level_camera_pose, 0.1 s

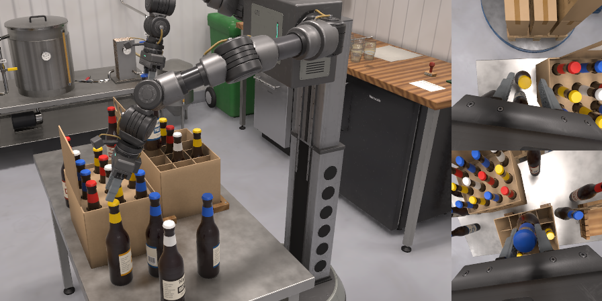R -268 568 1650, -19 96 -21, -45 10 89, 33. L -304 688 1160, -41 91 -9, -21 0 98, 50. Base. Camera 988, 0 44 90, 100 0 0
R433642662481596479455510589033 L424672540459591491479500598050 B500500500

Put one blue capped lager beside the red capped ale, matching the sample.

R432645662481596479455510589000
